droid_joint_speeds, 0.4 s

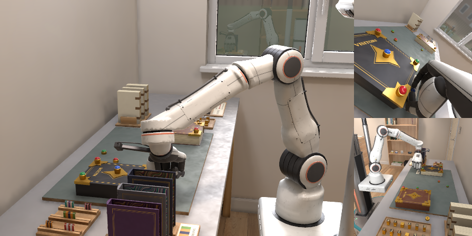R joints -31 13 105 -65 103 98, 511 116 814, 0 -3 -100, 0 -100 3, 4, tips 24 46 154, 26 82 157, 9 62 100, -14 58 89, -30 56 81. Torso joints 301. Base. Camera 297 1259 1423, 13 -95 -30, -99 -14 1

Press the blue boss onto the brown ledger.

[0.00, 0.00, 0.00, 0.00, 0.01, -0.01, 1.00, 0.000, 0.000, 0.000, 0.000, 0.000, 0.000, 0.000, 0.000, 0.000, 0.000, 0.000, 0.000, 0.000, 0.000, 0.000, 0.000, 0.000, 0.000, 0.000]
